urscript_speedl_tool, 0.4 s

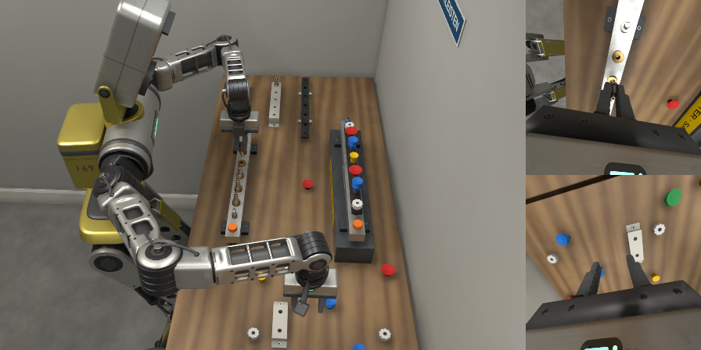R 85 981 560, 0 100 0, -100 0 6, 46. L -81 999 1117, 0 100 0, 100 0 -6, 10. Base. Camera 1113, -1 71 70, 100 2 0

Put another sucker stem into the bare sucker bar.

speedl(in_tool([0.000, 0.000, 0.000, 0.00, 0.00, 0.00]), a=5) # right
rq_move(148) # right
speedl(in_tool([-0.016, -0.003, 0.012, 0.00, 0.00, 0.00]), a=5) # left
rq_move(254) # left
set_base([0.000, 0.000, 0.000])
